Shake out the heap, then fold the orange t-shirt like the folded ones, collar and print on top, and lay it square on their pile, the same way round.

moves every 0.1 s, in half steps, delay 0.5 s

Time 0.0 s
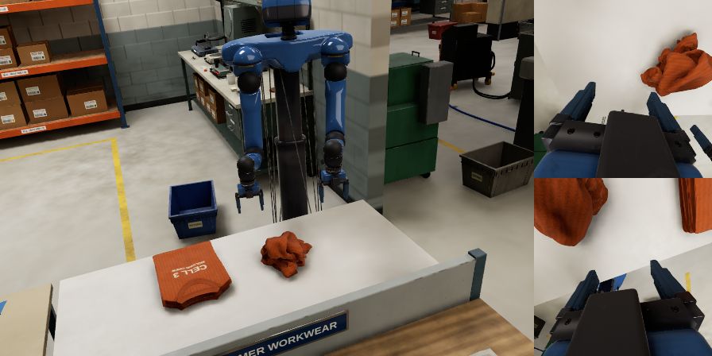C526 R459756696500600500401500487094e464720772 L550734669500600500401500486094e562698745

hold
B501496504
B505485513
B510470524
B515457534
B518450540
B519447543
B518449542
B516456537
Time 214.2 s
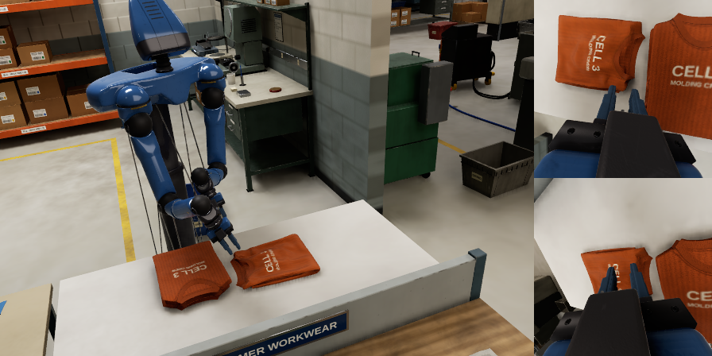C526 R445751613546589493413544478026e373728677 L430752664534590472407528476026e420730754

B508550429
B509553425
L503500501 B509555422
B509557421
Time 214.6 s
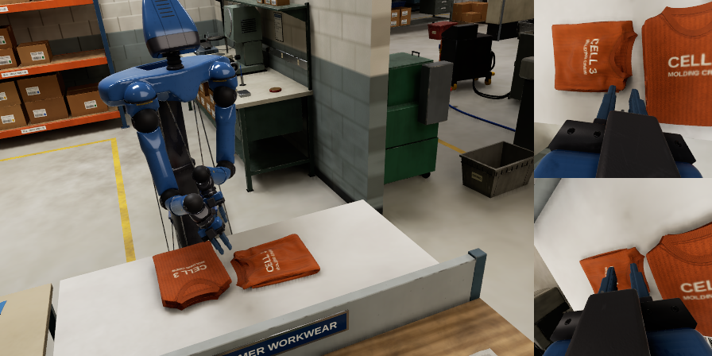C526 R435751613544589486410543491026e373728688 L428752666529590466404528490026e432730757

B509557420
B510557420
B510556420
B509554423
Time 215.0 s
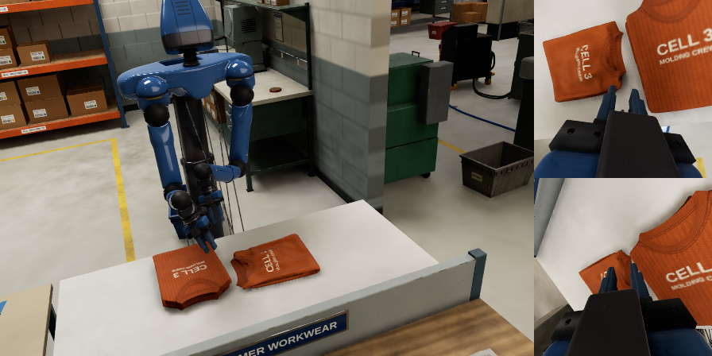C526 R419751617540589477411543511026e376728704 L424752670521589461405528512026e449730757

B508552427
B507549431
B507546435
B506542441
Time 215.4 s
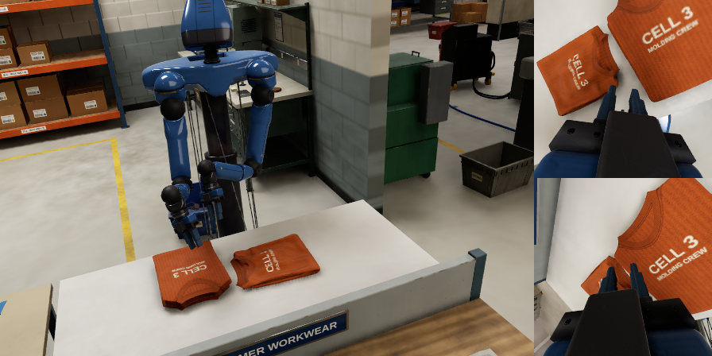C526 R404751624533589468416543533026e383728719 L422752675511589457410528535026e467730753

B505537448
B504531456
B503526464
B502520472
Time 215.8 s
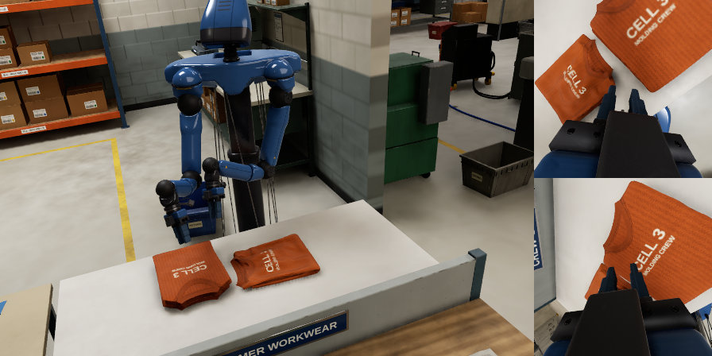C526 R392751634525589461425543551026e392728731 L420752679501589455420528554026e481730746

B501514480
B501508489
hold
hold
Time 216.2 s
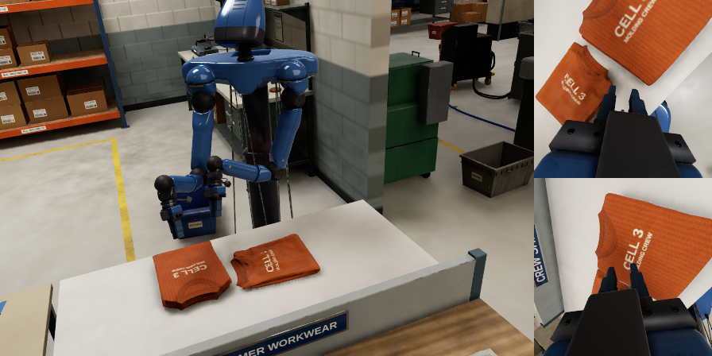C526 R385751642519589458434543561026e399728737 L420752682494589456429528565026e490730740

hold
hold
hold
hold
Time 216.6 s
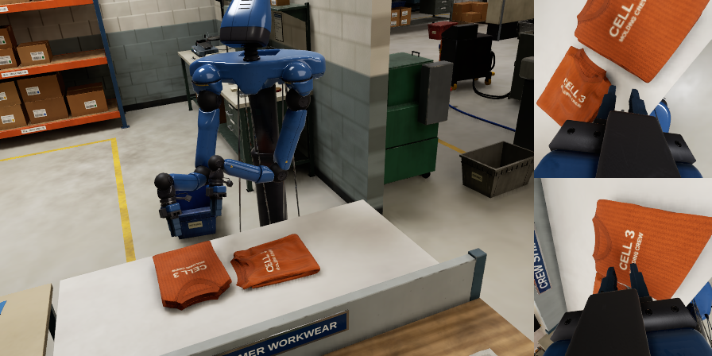C526 R383751645517589457437543565026e402728739 L420752683492589456433528569026e492730738

R521504504503504501503 L527500471503502497503
R539508509506508499505 L550502441506502493505
R548510510508508499500 L562504431508502492500
R549510511509508500503 L560504432507504490507
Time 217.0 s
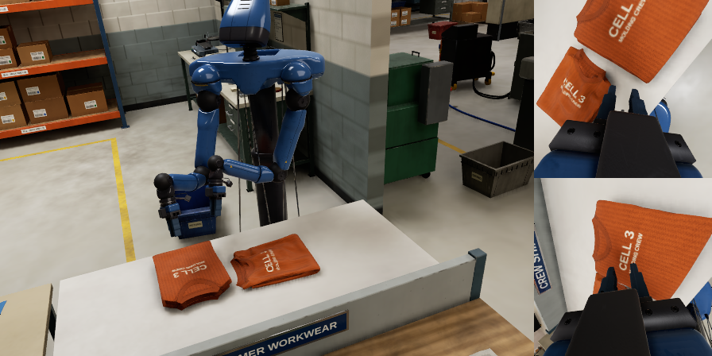C526 R382751645517589457437543565026e401728739 L419752683492590456433528569026e492730738

R549508513507508501500 L557504436507504490500
R548508514506510499503 L553504437507502490503
R548508516508510499500 L548504440508502492500
R549508518508508499503 L544504441506504493503
